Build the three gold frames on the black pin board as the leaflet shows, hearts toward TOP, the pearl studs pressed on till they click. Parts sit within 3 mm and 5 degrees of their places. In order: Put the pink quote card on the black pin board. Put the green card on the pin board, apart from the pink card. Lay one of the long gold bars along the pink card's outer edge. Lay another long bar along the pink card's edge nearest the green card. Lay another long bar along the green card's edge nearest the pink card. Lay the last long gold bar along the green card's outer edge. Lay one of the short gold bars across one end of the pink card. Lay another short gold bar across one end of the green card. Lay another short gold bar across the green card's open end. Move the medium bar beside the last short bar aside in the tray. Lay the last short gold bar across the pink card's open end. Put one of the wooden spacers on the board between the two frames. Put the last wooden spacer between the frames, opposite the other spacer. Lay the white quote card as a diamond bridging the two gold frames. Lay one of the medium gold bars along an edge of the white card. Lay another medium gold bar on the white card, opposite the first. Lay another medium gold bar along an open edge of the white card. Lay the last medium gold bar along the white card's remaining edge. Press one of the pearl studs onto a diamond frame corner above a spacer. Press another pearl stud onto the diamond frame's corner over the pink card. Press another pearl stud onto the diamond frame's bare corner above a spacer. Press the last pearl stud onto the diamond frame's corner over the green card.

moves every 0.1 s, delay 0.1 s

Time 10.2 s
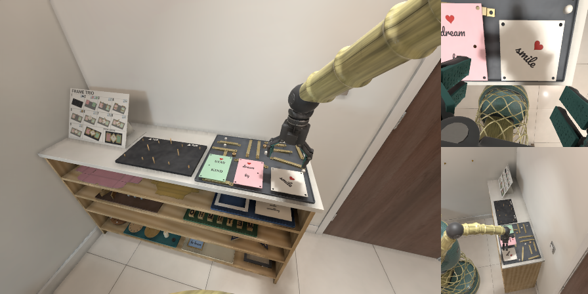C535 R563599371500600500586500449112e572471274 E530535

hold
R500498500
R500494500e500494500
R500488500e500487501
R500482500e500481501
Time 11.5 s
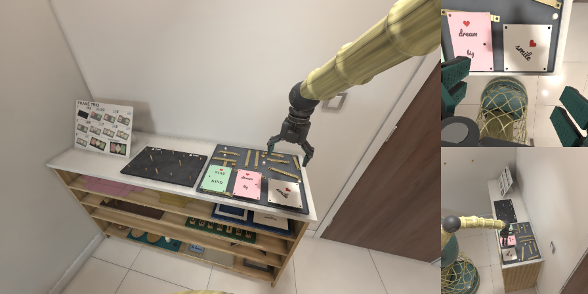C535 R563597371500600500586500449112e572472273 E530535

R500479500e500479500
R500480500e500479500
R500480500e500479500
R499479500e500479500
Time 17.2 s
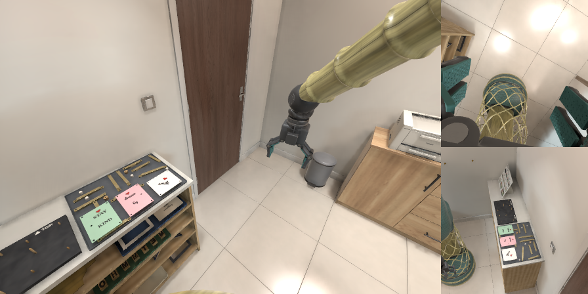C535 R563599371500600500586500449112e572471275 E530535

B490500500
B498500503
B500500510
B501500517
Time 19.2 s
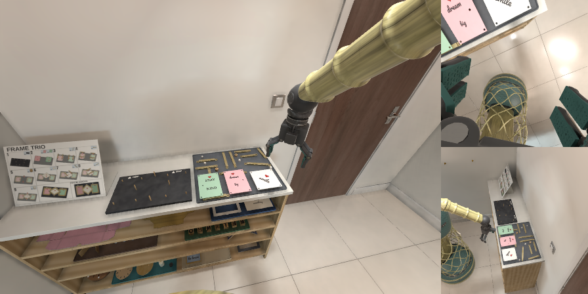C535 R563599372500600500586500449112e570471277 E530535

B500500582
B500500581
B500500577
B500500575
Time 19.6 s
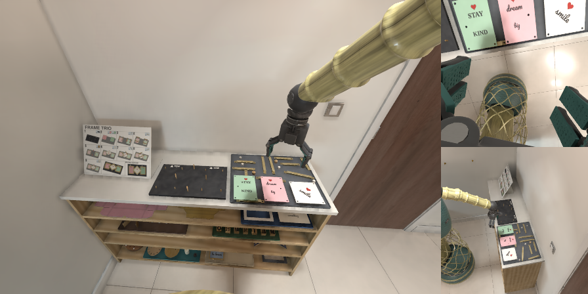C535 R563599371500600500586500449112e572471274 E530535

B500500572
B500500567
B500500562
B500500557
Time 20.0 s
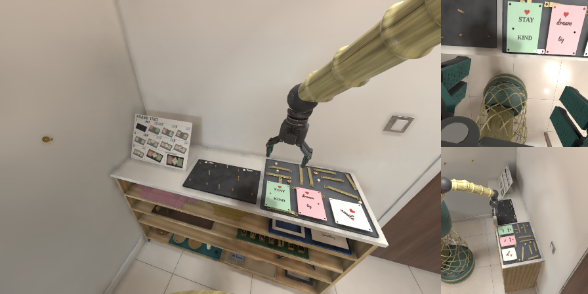C535 R563599371500600500586500449112e572471274 E530535

B500500552
R501500499 B500500546
B500500539
B500500532
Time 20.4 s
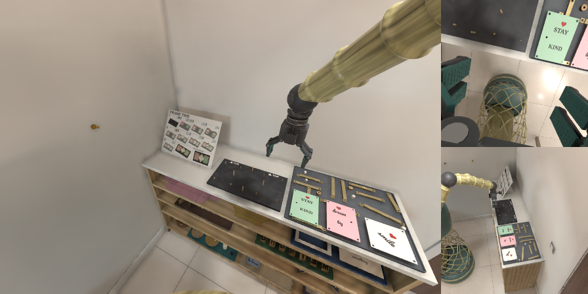C535 R563599371500600500586500449112e572471274 E530535

B500500525
B500500518
R501499499 B500500511
hold
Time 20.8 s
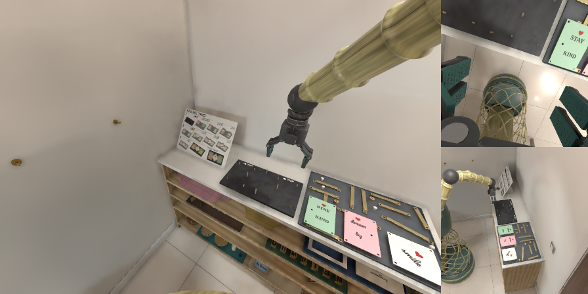C535 R563599371500600500586500449112e572471275 E530535

R501500499
hold
hold
hold
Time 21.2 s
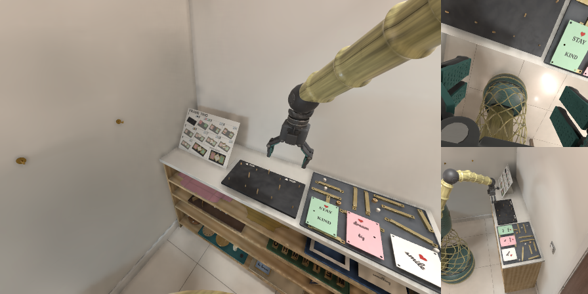C535 R563599371500600500586500449112e572471274 E530535

E496501
E476503
E445507
E412511
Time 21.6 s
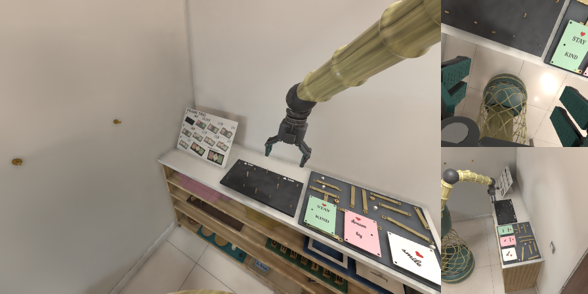C536 R560599373500600500588500452112e571471276 E529536

E390514
E386514
E401513
E433509
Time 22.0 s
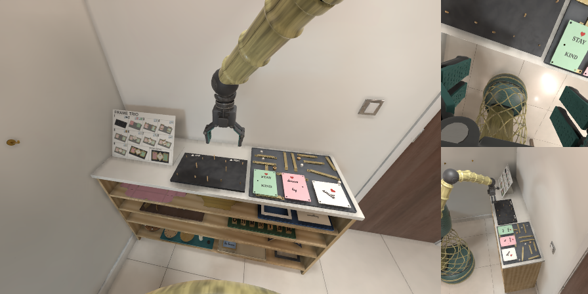C539 R495598385500600500600500492112e545470301 E505539

hold
hold
hold
hold
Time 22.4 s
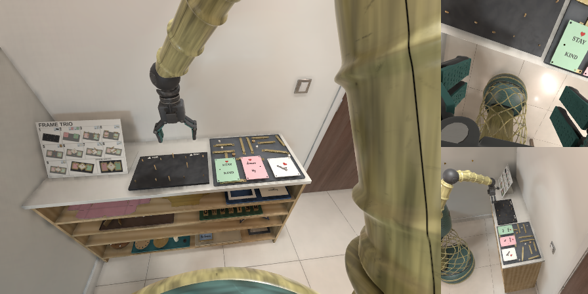C540 R460597380500600500599500514112e527469310 E492540

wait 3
R500500500
R501501501500499501500
R501503503501498502500
R502505505502496503500e504501503
R503507507502494504500e505501503
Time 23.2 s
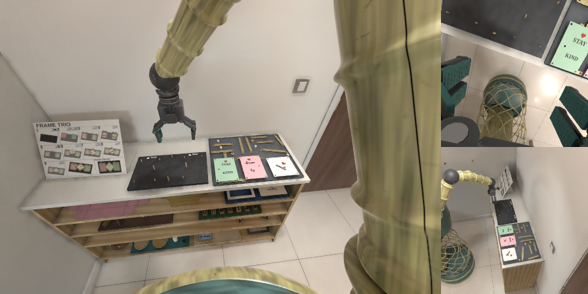C540 R460598380499600500599501516112e528469311 E491540

R503508508502493505500e508502506
R504510509503492506500e511502507
R506511511505491506500e513502508
R507512513506490507500e515503509
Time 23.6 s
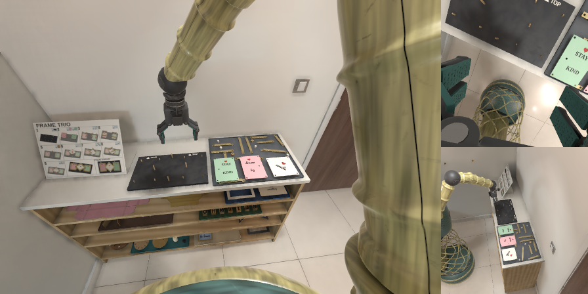C540 R461601383493600503597507525112e531470313 E491540

R508513514507489508500e517504510
R509515515508488508500e518505511
R511515516510487508500e519506512
R513515516511487508500e521506512
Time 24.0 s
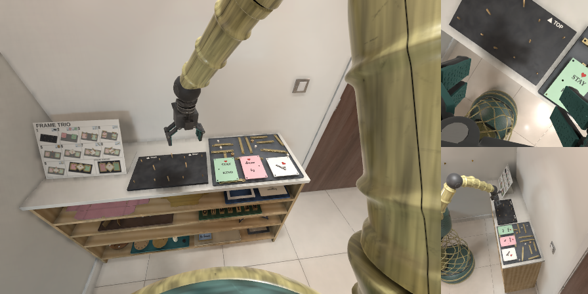C540 R464608390479597511589514544112e538472318 E491540

R514515516513487507500e522507513
R516516517514487506500e523509513
R518516517516487506500e524510513
R520516516517488505500e524510513
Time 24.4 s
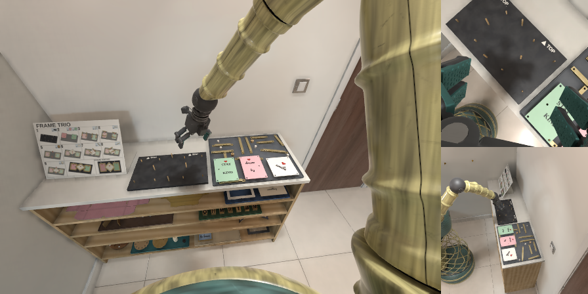C540 R471615397466591522576513564112e548476324 E491540

R523515516518488503500e525511513
R525514515520489502500e526512513
R528515513521490500500e526513512
R530514511521491498500e526513512
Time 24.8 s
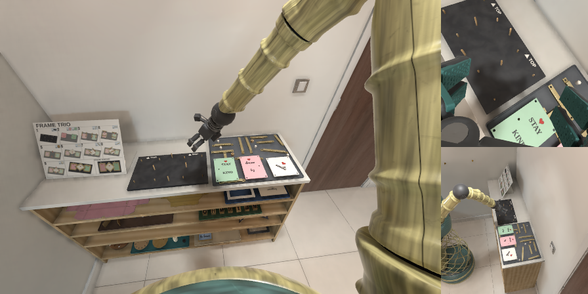C540 R480622404455581539562497578112e560481330 E491540

R532513510521493497500e526514511
R533512508521494495500e526515511
R535512506521495493500e526516510
R536511504521496492500e525516509
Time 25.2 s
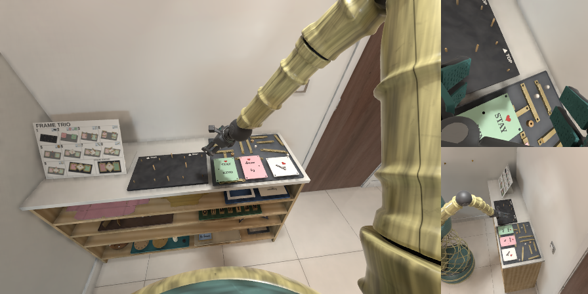C540 R494628409453568557551469580112e571487335 E491540

R537510502520497491500e525516509
R538509499519498489500e525516508
R537508497518500488500e523516507
R537507496517501487500e522516506
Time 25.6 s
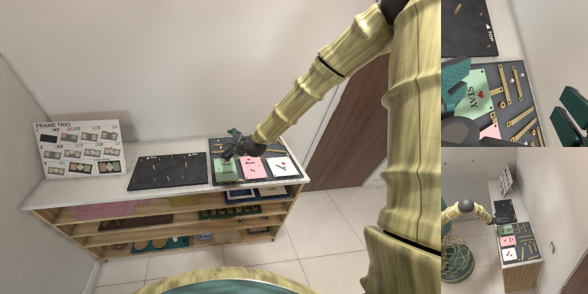C540 R510632410458554573540439569112e583495338 E491540

R535507494515501486500e521516505
R534506492514502486500e520515505
R533505492513503487500e518514505
R531504491511503487500e517514504
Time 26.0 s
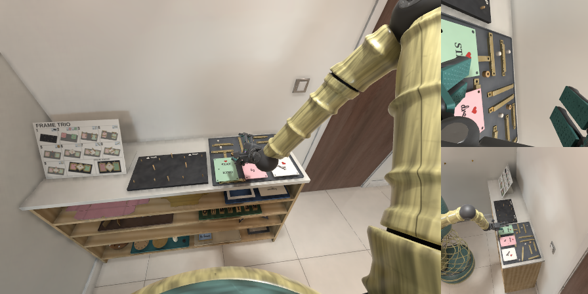C540 R526635407469543585526418551112e593501340 E491540

R528504490509503487500e516513503
R525502490508503488500e514511502
R523502491507503489500e512511502
R520502491506503490500e510510502
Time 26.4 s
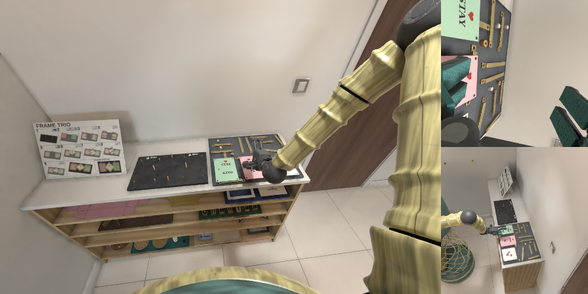C540 R539637403480535591510408538112e600507341 E491540

R516501492505502492500e508508501
R512501494504502493500e507506501
R509500495503502495500e505505501
R506500497502501497500e503503501
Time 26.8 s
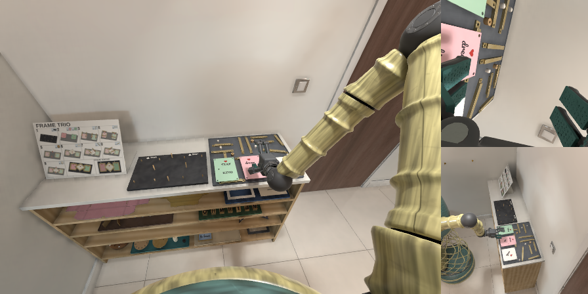C540 R547637399487531594499405531112e604510342 E491540

Re502501500
R500500499
hold
hold
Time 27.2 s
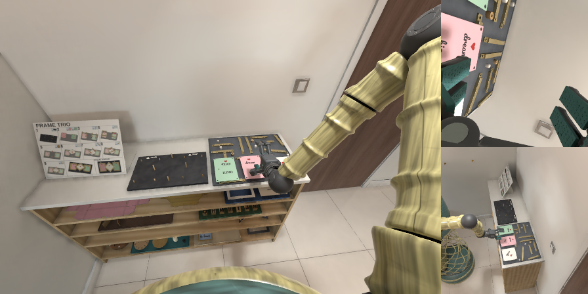C540 R548637399489529595497404529112e605511342 E491540

hold
R500500500
R500500500500500500460
R500504501500500500460
R499510503500500500460
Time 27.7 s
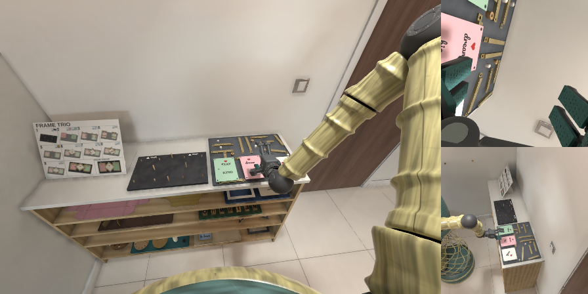C540 R548637399489529595497404529102e605511342 E491540

R498519506500500500460e496517513
R498526508499500500460e495524516
R499530509499500500460e493527518
R498530508500500500481e492528518
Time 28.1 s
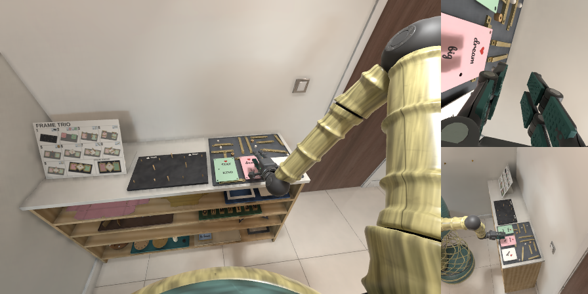C540 R548645401489530595497405530032e603518347 E491540

R498529508e493528516
R498528508e494526514
R498522506e494520511
R499515503e497513507
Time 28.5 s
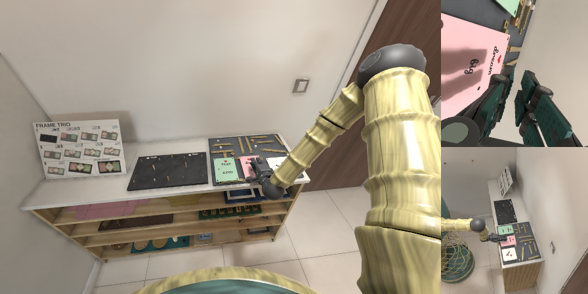C540 R547659405489530595497404529014e600530354 E491540

R499507501e499506503
Re499501501
hold
hold
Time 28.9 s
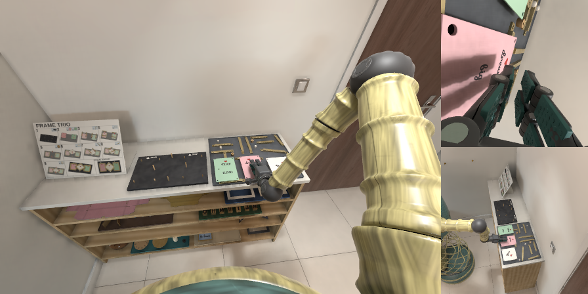C540 R547662406489530595497404529014e599534356 E491540

hold
hold
hold
R499499500
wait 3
R500504500
R500510500
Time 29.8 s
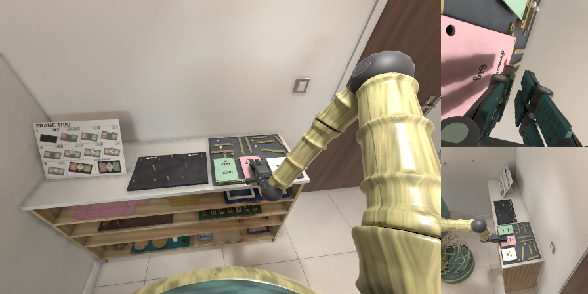C540 R547662406489530595497405530014e598534356 E491540

R500513500e499513505
R500514500e500514505
R500511500500500499500e499510504
R500507499
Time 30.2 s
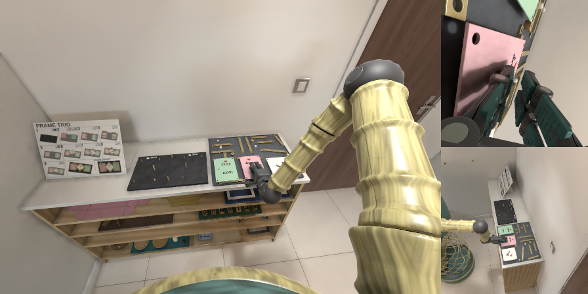C540 R547668406489530595497405530014e598539358 E491540

R500503495
R501502491
R502501487
R502501486
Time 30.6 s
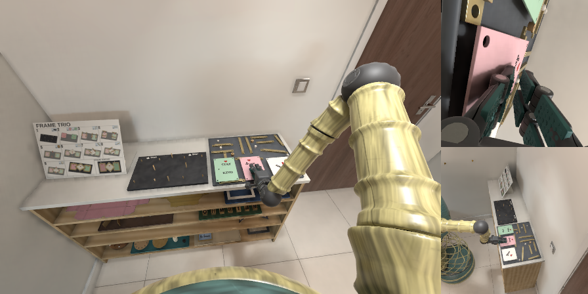C540 R548669404489530595496404529013e598540359 E491540

R501501487
R501500489
R501496494e505498497
R500493497
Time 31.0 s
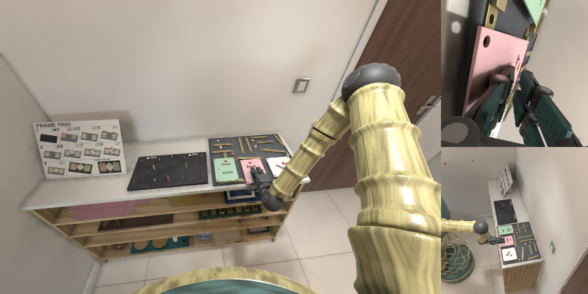C540 R548669399489530595496405529013e598541359 E491540

R501493492501500500500
R502496485502500500500
R504499474504500501500e506513502
R506500466506500501500e507523503
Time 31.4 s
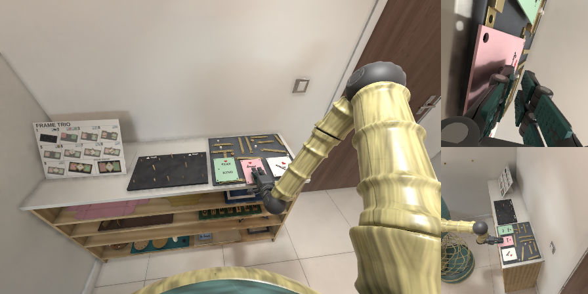C540 R549666394489528595496404527014e600540358 E491540

R507501463507500501500e505525505
R505503467506500501500e504525505
R502507478504500500500
R501511489503500500500
